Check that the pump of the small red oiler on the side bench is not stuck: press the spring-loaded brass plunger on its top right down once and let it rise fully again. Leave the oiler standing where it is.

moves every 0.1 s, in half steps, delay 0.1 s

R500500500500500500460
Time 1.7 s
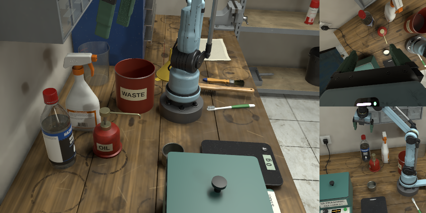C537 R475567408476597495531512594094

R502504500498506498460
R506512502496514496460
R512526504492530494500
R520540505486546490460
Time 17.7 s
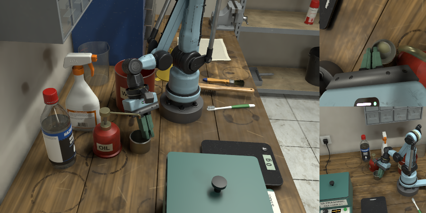C537 R497661426525591465419500441007

hold
hold
hold
hold
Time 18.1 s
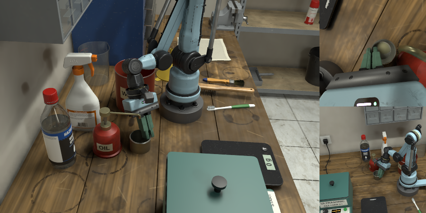C537 R497661426525591465419500441007

hold
hold
hold
hold
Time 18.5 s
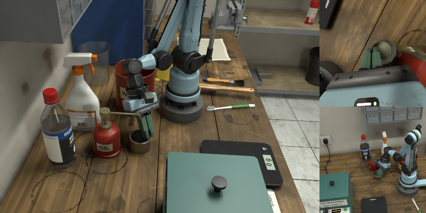C537 R497661426525591465419500441007

R504494500
R514486500500498500500
R532484503500488500500
R550486507500478500500
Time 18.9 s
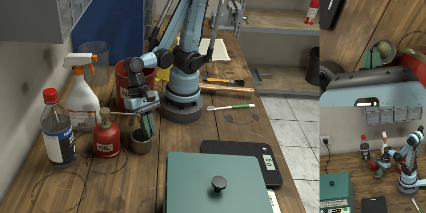C537 R500659427526591466421500439007

R564490504500468500500
R568492496500464500500
R563498478500462498500
R551502463500462498500
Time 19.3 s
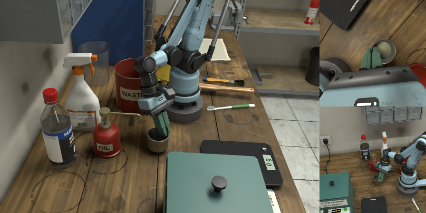C537 R512658426533591474438500422007

R535504455500464498500
R521506455500470500500
R511510464500482500500
R507510478498492500500
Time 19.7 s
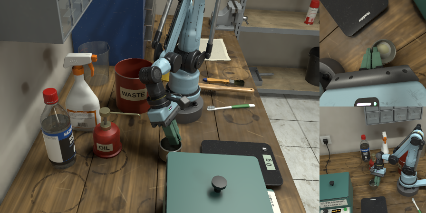C537 R518659417537591482455500410007

R502512488
R502512492500500500520
hold
hold
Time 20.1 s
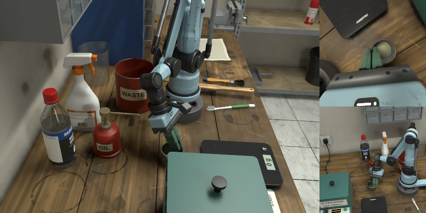C537 R519661415538591482456500410007

hold
hold
hold
hold
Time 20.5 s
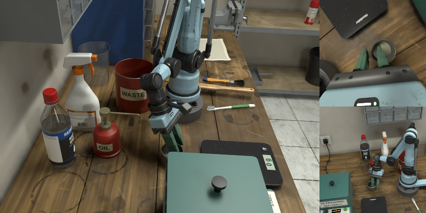C537 R518661415538591482456500410027

hold
hold
hold
hold
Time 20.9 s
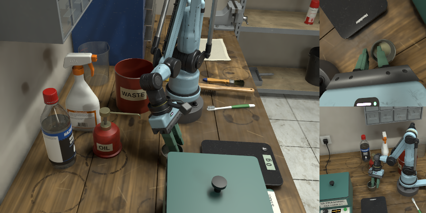C537 R518661415538591482456500410027

hold
hold
hold
hold
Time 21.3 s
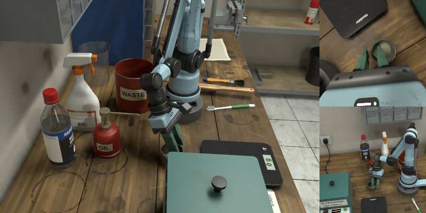C537 R518661415538591482456500410027

hold
hold
hold
R494486504
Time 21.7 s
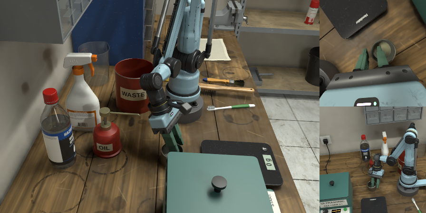C537 R518661415538591482456500410027

R486466508
R477442517
R471424523500500500540
R471412533500500500540
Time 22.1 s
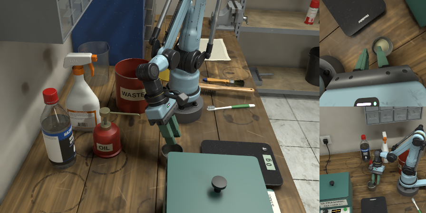C537 R514650418538591482456500410027

R473408541500500500540
R479422539500500500540
R485446528500500500540
R494472514500500500540
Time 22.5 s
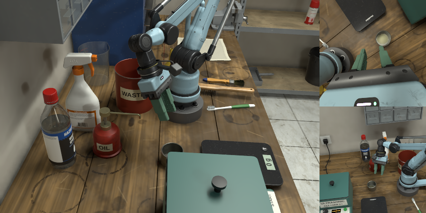C537 R510635425538591481456500410052

R498490506500500500540
R500498502500500500528
hold
hold
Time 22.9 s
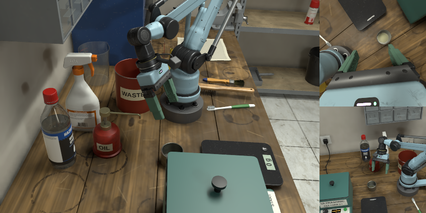C537 R510634426538591481456500410094

hold
hold
hold
hold
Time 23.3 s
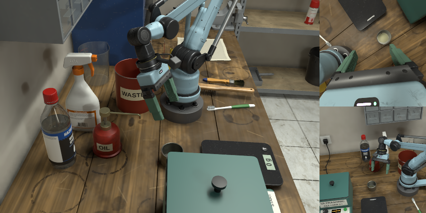C537 R510634426538591481456500410094

hold
hold
hold
hold
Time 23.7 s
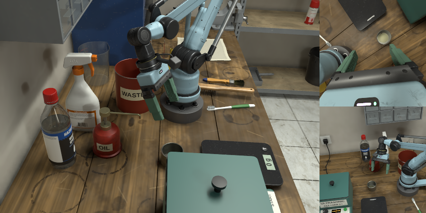C537 R510634426538591481456500410094

hold
hold
hold
hold
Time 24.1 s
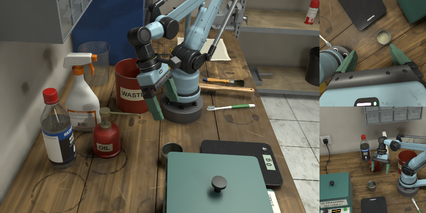C537 R510634426538591481456500410094

hold
hold
hold
hold
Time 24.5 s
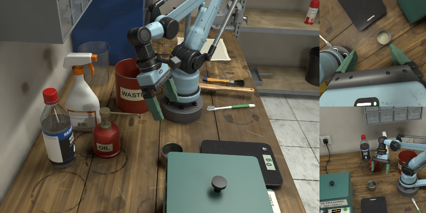C537 R510634426538591481456500410094

done
